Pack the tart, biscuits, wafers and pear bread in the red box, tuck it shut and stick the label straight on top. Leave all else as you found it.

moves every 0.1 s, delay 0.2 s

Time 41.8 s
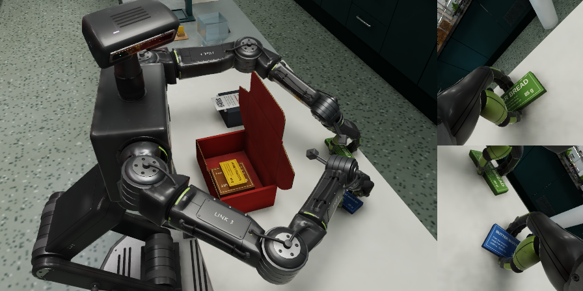C544 R594710412506600493576500565050t515512624i523577626m507577625r490540561l479540555e528660338 L601710460499600509402501479047t516485624i523420625m506426626r490460563l479460557e520644501

R496450497500501500500e501476497 L496450503l500500498
R493450488501505501500 L489451513499500500500
R490454478501510501500r500501499l500501499 L480458523498501500500t498478496i500504500r500499497l500499498
R486462469501515501500 L473469532498501500500e479479540
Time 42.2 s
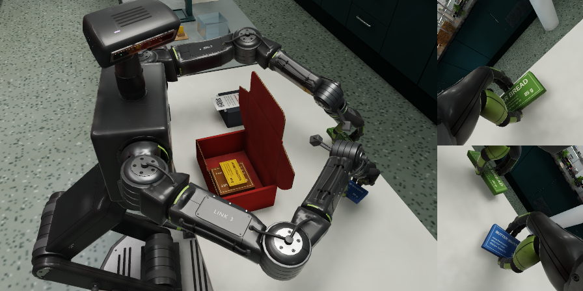C544 R594695411506600494577499564050t515512624i524577626m507577625r490540558l479540553e528653336 L600695461498600509402500479045t516486624i523425625m506427626r490460560l479460554e519636502

R483467464502517501500 L470476537498501500500
R482469461502518501500r499501499l500501499 L468479539498501500500r500499499l500499498
R482470460502518502500 L467479539498502500500
R483470461502518502500 L467479538498502501500
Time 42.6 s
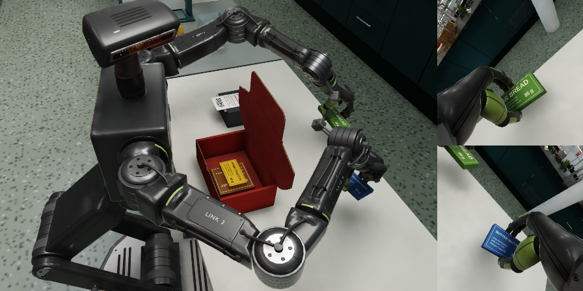C544 R588678399504600496588499548050t515512624i524577626m507577625r490541557l478541552e523645327 L590680473499600506402501481045t515486624i523425625m506427626r490459557l478459552e510627519

R484472463502517502500t503523496m499489497r500502499 L467480538498501501500r499499499e465495535
R486477470502514501500 L468480539498501500500e462495533
R490483478501510501500 L468479539498502500500
R495491489500505501500 L468480538498502501500
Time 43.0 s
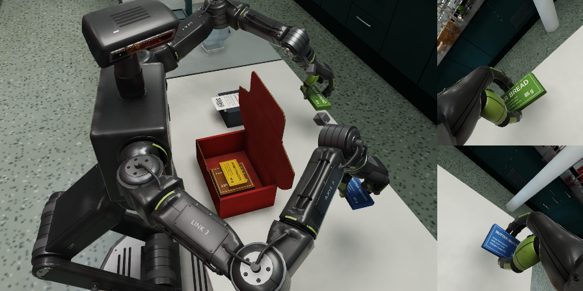C544 R581665382501600499597499523050t515512624i524577626m507577625r490542556l478542551e514641317 L576672489500600504401500483045t515486624i523425625m506427626r490458556l478458551e495624537

L469480537498502501500
L475484529
R499499500 L482489520499501500500
L491493510
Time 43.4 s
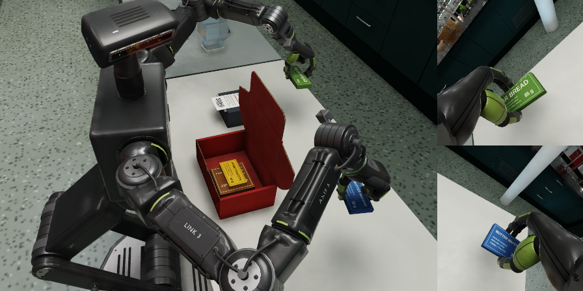C544 R578661376500600500599500514050t516512624i524577626m506577625r490543556l478542551e511640314 L563663506500600501401501486045t515486624i523425625m506427626r490457556l478458551e478625549

hold
hold
L499499499
hold
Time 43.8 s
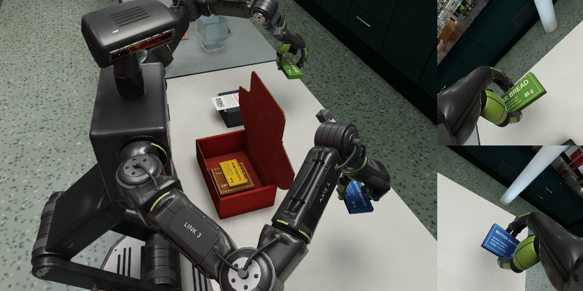C544 R578661376500600500599500514050t516512624i524577626m506577625r490543556l478542551e511640314 L558660512501600500401501487045t515486624i523425625m506427626r490457556l478458551e472627552

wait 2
Rt501523496 L498499500
R499499500
hold
L499498500
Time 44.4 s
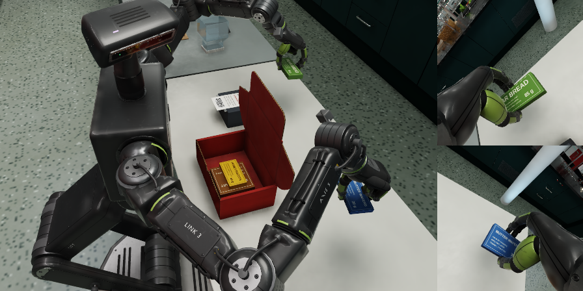C544 R578661376500600500599500514050t516512624i524577626m506577625r490543556l478542551e511640314 L558661511500600500401500487045t515486624i523425625m506427626r490457556l478458551e472627552

hold
B497499501
B489496504
B478492508
B467488513
B457485517
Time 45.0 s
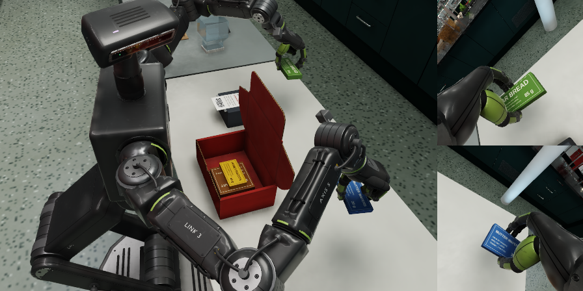C544 R577661376499600500599501514050t516512624i524577626m506577625r490543556l478542551e510640314 L557661512500600500401500486045t515486624i523425625m506427626r490457556l478458551e470627552

B449482519
B444480521
B440478523
B439477524
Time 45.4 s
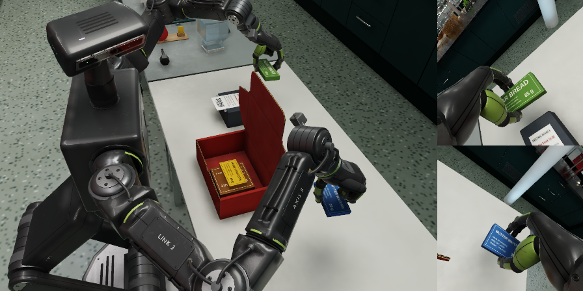C544 R562661374500600500598500519050t516512624i524577626m506577625r490543556l478542551e498640308 L535660508501600500402501482045t515486624i523425625m506427626r490457556l478458551e447627544

B442479522
B444480521
B451482519
B459485516
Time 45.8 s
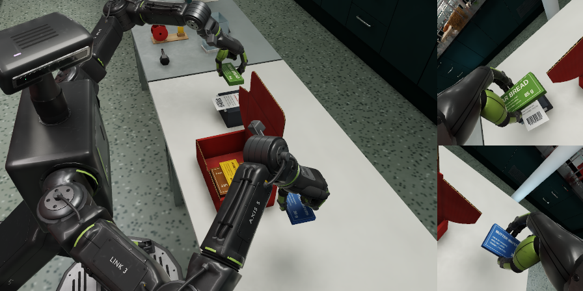C544 R541661369500600500597500526050t516512624i524577626m506577625r490543556l478542551e483640300 L505660501501600500403501475045t515486624i523425625m506427626r490457556l478458551e415627531

B468489512
B480493507
Rt500523497 B491497503
hold
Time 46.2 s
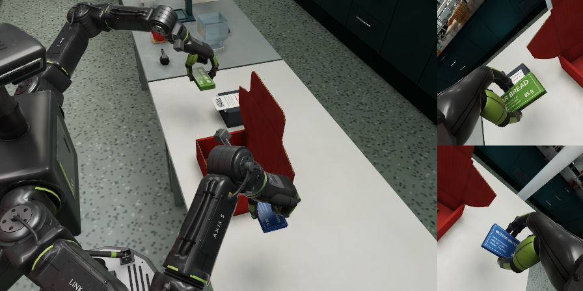C544 R526661364500600500595500530050t516512624i524577626m506577625r490543556l478542551e472640293 L484660494501600500405501470045t515486624i523425625m506427626r490457556l478458551e393627520

hold
hold
hold
hold
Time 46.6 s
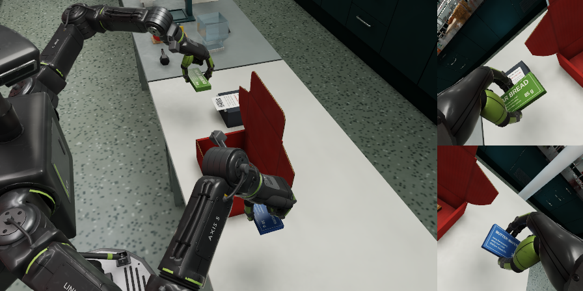C544 R525661364500600500595500531050t514512624i524577625m506577625r490543556l478542551e470640292 L482661494500600500405500470045t515486624i523425625m506427626r490457556l478458551e390627519

R498500499 L498500499
R499507500e500508501 L499507500e501507500
R500515500e500516501 L500515500e501516500
R500522500t503524496e500521500 L499521500m499520492e501522500
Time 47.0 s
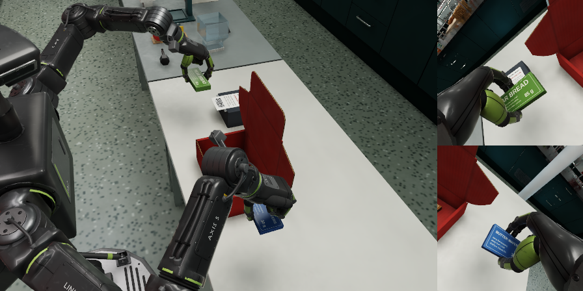C544 R525661364500600500595500531050t514512624i524577625m506577625r490543556l478542551e470640292 L482661494501600500405501470045t515486624i523425625m506427626r490457556l478458551e390627519

R499524500e500523499 L499524499e500523500
R498523499e500523499 L499523500e500522500
R499521499e500522500 L499520500e500521500
R499518500e500520501 L499517499e501520500
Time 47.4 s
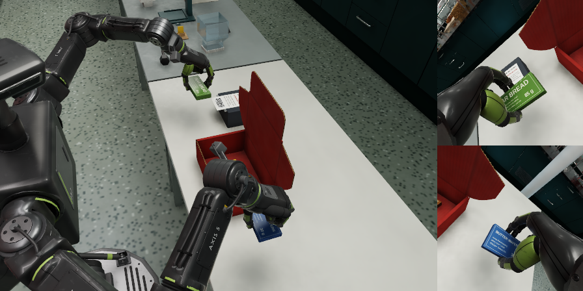C544 R525670364500600500595500531050t515512624i524577625m506577625r490543556l478542551e470648291 L482670494500600500405500470045t515486624i523425625m506428626r490457556l478458551e390635519

R499514500e501518502 L499514499e501518499
R499507500e501512502 L499508500e501512499
L499500500
hold
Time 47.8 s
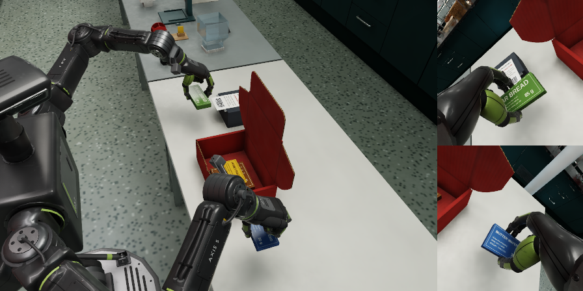C544 R525679364500600500595500531050t515512624i524577625m506577625r490543556l478542551e470657291 L482679494500600500405500470045t515486624i523425625m506428626r490457556l478458551e390644519

hold
hold
R496499513 L502501500
R493499527499500500500 L505501499
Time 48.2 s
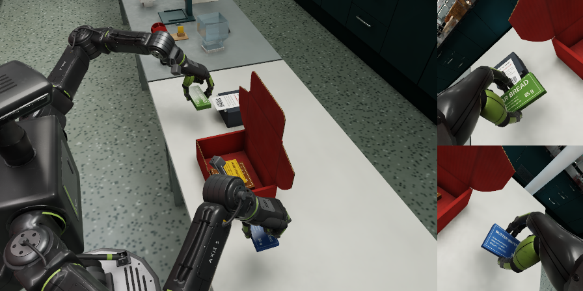C544 R525679364500600500595500531050t515512624i524577625m506577625r490543556l478542551e470658292 L482679494500600500405501470045t515486624i523425625m506428626r490457556l478458551e390645519

R490500540498500499500
R489500548498500499500
R487499552498500499500 L499498500500500500500t498477496i499503499
R487499552498500499500e517488544
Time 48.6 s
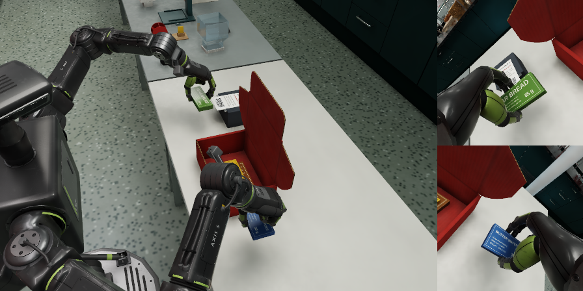C544 R523680374500600499595500531050t515512624i524577625m506577625r490543556l478542551e475657299 L483679494500600500405500470045t515486624i523425625m506428626r490457556l478458551e391645519

R487499551498500499500
R487499550
R487499551499500499500
R488500551498500499500
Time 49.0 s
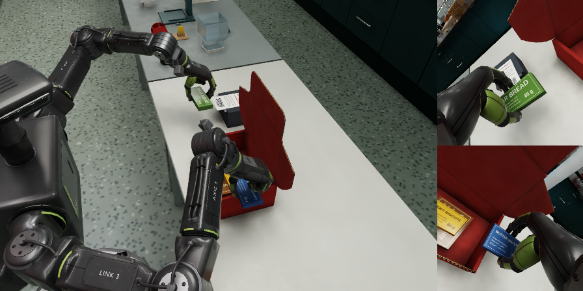C544 R518680397501600495595500531050t515512624i524577625m506577625r490543556l478542551e483653318 L483679494500600500405500470045t514486624i523425625m506428626r490457556l478458551e391645519

R488503550498500499500
R489508546e499497547
R491522533499500499500e499505532
R495534517
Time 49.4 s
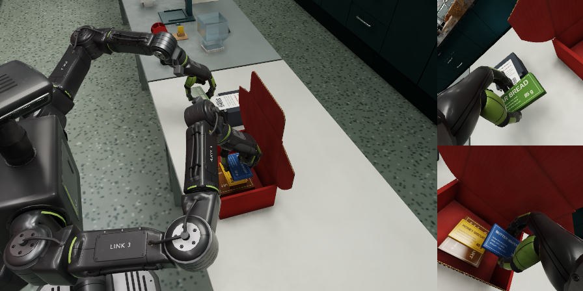C544 R513680420502600492595500531050t515512624i524577625m506577625r490543556l478542551e485650340 L483679494500600500405500470045t514486624i523425625m506428626r490457556l478458551e391645519

R498535505
R499528501501500500500
R499520499
R498514499
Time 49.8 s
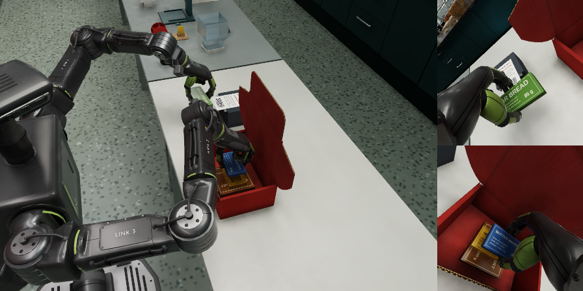C544 R511693430503600491595500531050t515512624i524577625m506577625r490543556l478542551e485655349 L483679494500600500405500470045t514486624i523425625m506428626r490457556l478458551e391645519

R499507499
hold
hold
hold
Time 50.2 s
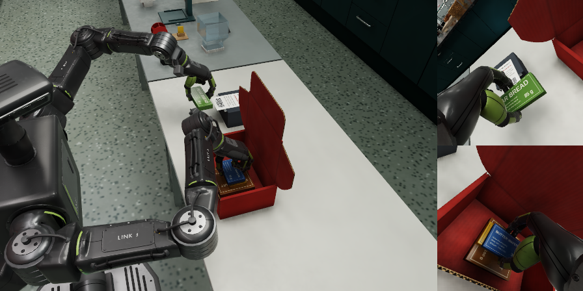C544 R510700430503600491595500531050t515512624i524577625m506577625r490543556l478542551e486659349 L483679494500600500405500470045t514486624i523425625m506428626r490457556l478458551e391645519

hold
R500499498
R500499497
R500499497 L500498498
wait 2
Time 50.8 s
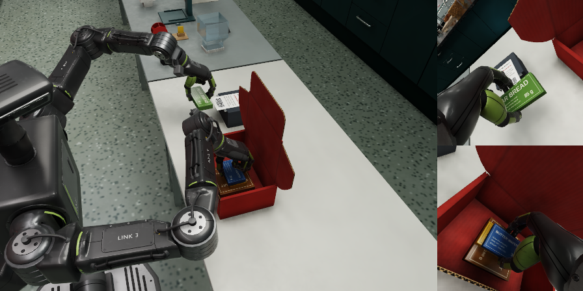C544 R511700430503600491595500531050t515512624i524577625m506577625r490543556l478542551e486659349 L483679494500600500405500470045t514486624i523425625m506428626r490457556l478458551e391645519

hold
Rt501512499i499494499m499495499
Rt499500500i500499500m500499500
Rt500498500i500502500m500502500
Rt500496500i500504500m500504500
Rt500491500i500512500m500512500r500499502l500499501
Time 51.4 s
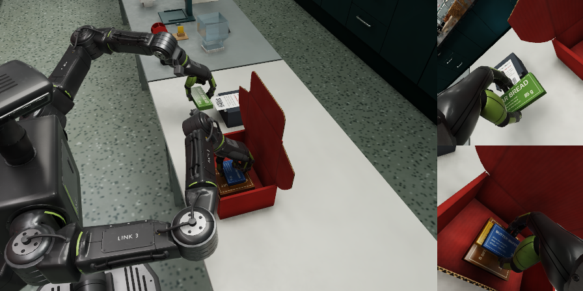C544 R511700429503600491595500531051t515511625i524577625m506577625r490543556l478542551e486659349 L484679494500600500405500470045t514486624i523425625m506428626r490457556l478458551e392645519

Ri500512500m500512500r500496504l500499504
Rt500496500m500508500r500499505l500499503
Rr500499503l501499505
R499492499t500501500r500501504l500500503
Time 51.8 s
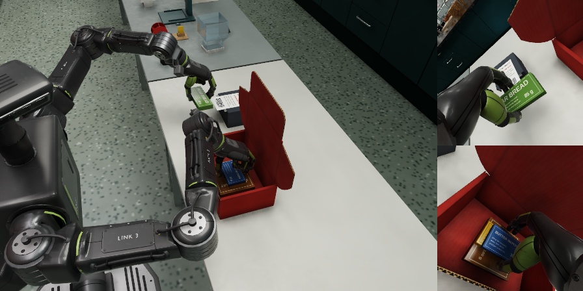C544 R511700429503600491595500531070t515503625i524588626m506588626r490542558l478541553e486659349 L484679494500600500405500470045t514486624i523425625m506428626r490457556l478458551e392645519

R499479499l500500503
R500466496t500501500r500500503e498482499
R502456491501499500500r500500502e497475494
R504460478501497500500i500499500l501500501 L502499492
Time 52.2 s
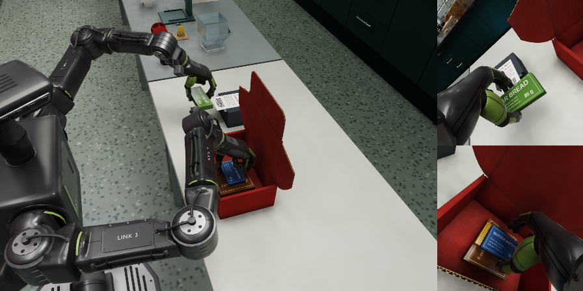C544 R511696429503600491595500531073t515503625i524591626m506590625r490541563l478540557e486657349 L484679494500600500405500470045t514486624i523425625m506428626r490457556l478458551e392645519

R507473462501495501500r500499501 L507499481501500500500
R509485451501494501500r500499501 L513499467
R510492448502493501500r500499501l500499501 L518499457502500501500
R510493447502493501500 L519499452502500501500e537484480
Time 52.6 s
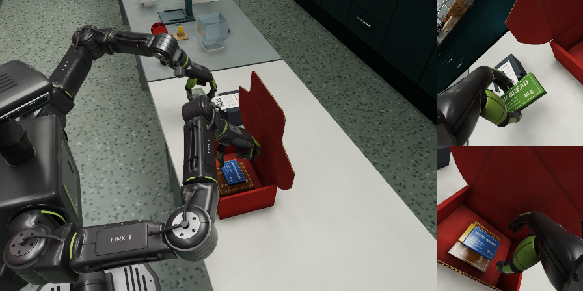C544 R512681421503600493594500534072t515503625i524590625m506590625r490541565l479540559e485650340 L485679491500600500405500470045t514486624i523425625m506428626r490457556l478458551e394644518

R510494448501493501500 L520499451502500500500e537484477
R509493449501493501500 L519499452502500500500e537487474
R509493449502493501500 L519500452502500500500e537489471
R510493449502493501500 L519500451502500500500e536490468
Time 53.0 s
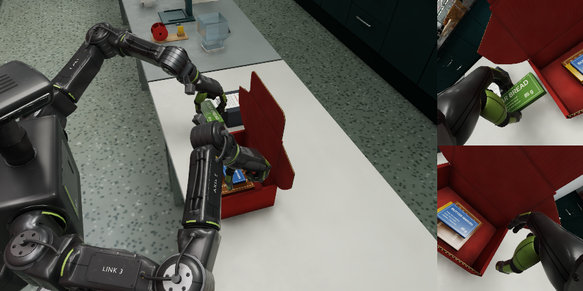C544 R517678398502600495590500544072t515503625i524590625m506590625r490540566l478539560e482653317 L493680471499600503405500470045t514486624i523425625m506428626r490457556l478458551e409638510

R510493449501493501500 L519500452e535492465
R510493450501493501500 L519501453501500500500e533494463
R509493450502493501500 L519501453502501500500e532496460
R508494457501494501500 L517509458e528502464
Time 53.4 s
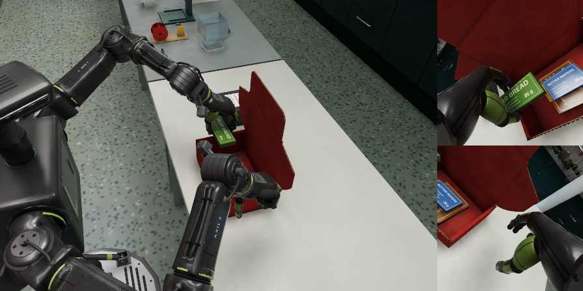C544 R522676376501600498585500553072t515503625i524590625m506590625r490540566l478539560e474657298 L501680450498600506405500469045t514486624i523425625m506428626r490457556l478458551e425634496

R506495467501496501500 L512524469501500500500e522509473
R503496481500497500500 L506532483
L502528494
R499498500500500500500 L499521500
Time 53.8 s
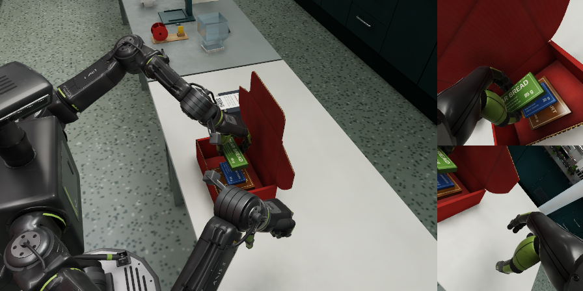C544 R525674357500600500580500560072t515503625i524590625m506590625r490540566l478539560e467659287 L509686432497600508405499470045t514486624i523425625m506428626r490457556l478458551e437635481

L498516501
L498509501
L499503500
hold
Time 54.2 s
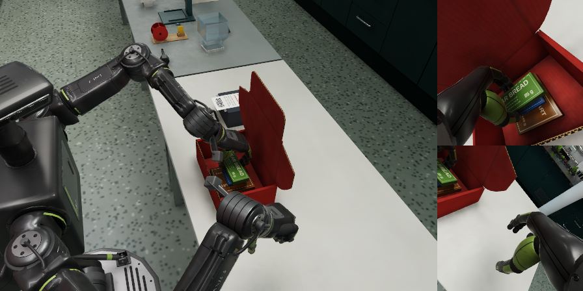C544 R526673355500600500579500562072t515503625i524590625m506590625r490540566l478539560e466659286 L510697431497600508405500470045t514486624i523425625m506428626r490457556l478458551e439640480

hold
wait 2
R498499502
R498499503
hold
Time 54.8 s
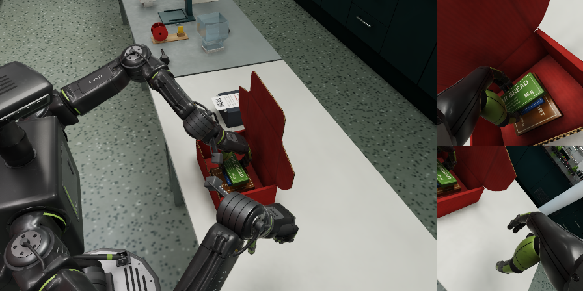C544 R526673355500600500579500561072t515503625i524590625m506590625r490540566l478539560e466659286 L510697431497600508405500470045t514487624i523426625m506428626r490457556l478458551e440640480

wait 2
Rt500502500i500499500m500499500 Lt500487498i500501500m500511496
Rt500506500i499497500m500497499r500500498l501500498 Lt500499500i500501500m500501500
Rt500501500i500499500m500499500r500501500l501500500 Lt500502500i500498500m500498500
Rt500499500i500501500r500500501 Lt500503500i500496500m500496500
Rt500497500m500501500r500500501l500500501 Lt500508500i500490501m500487500r500501502l500501501
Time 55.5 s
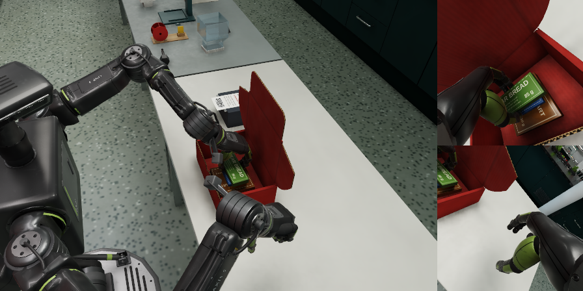C544 R526673355500600500579500561069t515505625i524589625m506589625r490540565l479539559e466659287 L510697431497600508405500470046t514488624i523426625m506428626r490457556l478458551e440640480

Lt501509500i500489501m500484500r500501504l500501503
Lt501504500i501492500m500489499l501502506
Lt501499500m500497499r500501506l500500504
R499498502500501501500 L498494499500500499500l500500502
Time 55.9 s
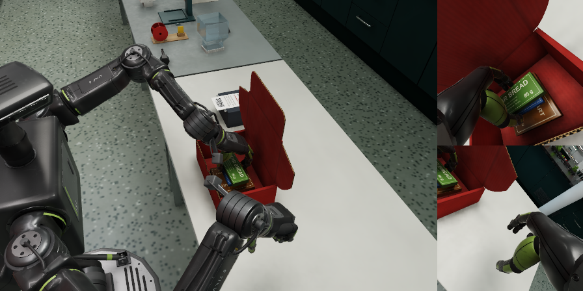C544 R526673355500600500579500561070t515504625i524590625m506589625r490540566l479539560e466659287 L510698431497600508405500470065t514495624i523416626m506415626r490458558l478459552e440640480

R498499505501505505500 L498483497500500498500r500501505l500500502
R497500509501508508500 L498479492500500494500r500500502
R497500511502511511500 L497487484499501488500r500500502e498490496
R497500513502512512500 L496495480499501485500l501500501
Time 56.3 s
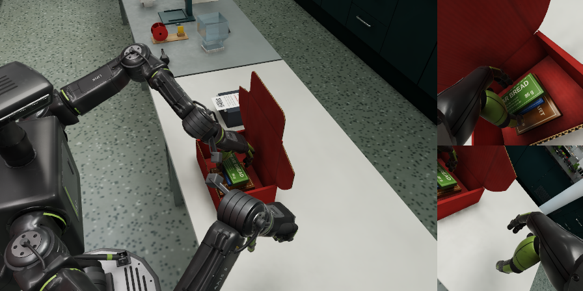C544 R525673356497600501581502559071t515504625i524590625m506589625r490540566l479539560e467659288 L509695430498600508405501470067t515494624i524413625m506412625r490460564l478460556e439639480

R497501513502513513500 L496499483499500487500l501500501
R497501513503513513500 L497499489499500491500
R497500512503513513500 L498499496l500500501
R497500512502513513500 L498499499
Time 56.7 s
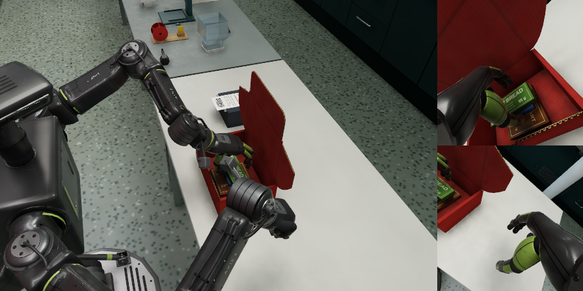C544 R524674362480598506588516544071t515504625i524590625m506589625r490540566l479539560e471657293 L509692422517598507406518470067t515494624i524413625m506412625r490460566l478460558e439636478

R497499511502513513500 Ll500501501
R498498511502513513500e507494513
R498497510503513513500
R499497510503513513500 Ll501500500
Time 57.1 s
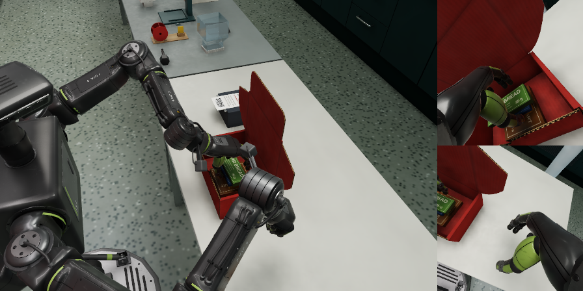C544 R522674367463591516591532527071t515504625i524590625m506589625r490540566l479539560e475656299 L509692421520598506407521470067t515494624i524413625m506412625r490460566l478460559e439636478

R499497510502513513500
R500496509502513513500
R500495508503513513500
R500494508503513513500
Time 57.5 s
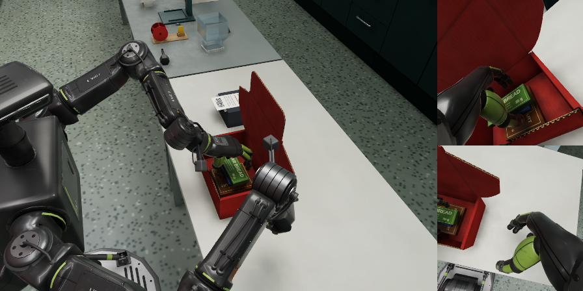C544 R522673371450582529586549511071t515504625i524590625m506589625r490540566l479539560e477655304 L509692421520598506407521470067t515494624i524413625m506412625r490460566l479461559e439636478

R501493508502512513500
R501492508502512513500
R502492507503513512500
R502491506503513513500
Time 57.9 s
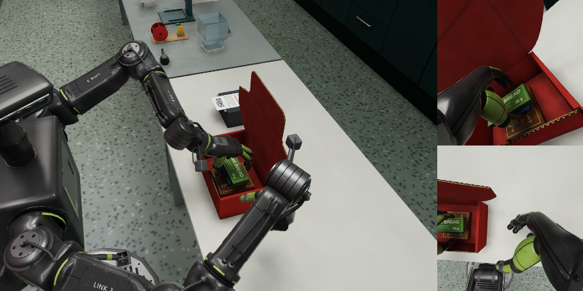C544 R522671375441569542576565498071t515504625i524590625m506589625r490540566l479539560e480654309 L509692421520598506407521470067t515494624i524413625m506412625r490460566l479461559e439636478

R502491505502513513500
R503490506502513513500
R503489506503513513500
R503488506503513513500
